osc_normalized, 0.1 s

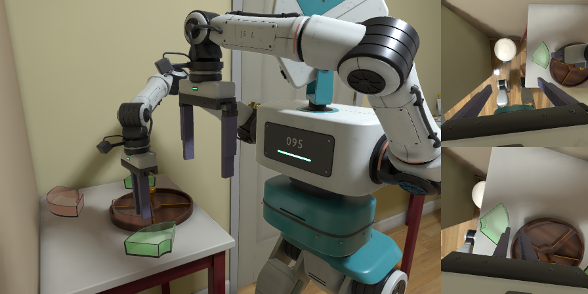R 426 -265 75, 0 4 -100, -2 -100 -4, 24. L 370 -48 261, 0 0 -100, 0 -100 0, 128. Base. Camera 724 454 471, -59 -76 -28, -79 61 0

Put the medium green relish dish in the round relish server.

[0.005, 0.038, -0.002, 0.000, 0.002, 0.033, 0.63, 0.000, 0.000, 0.000, 0.000, 0.000, 0.000, -1.00, 0.000, 0.000, 0.000]
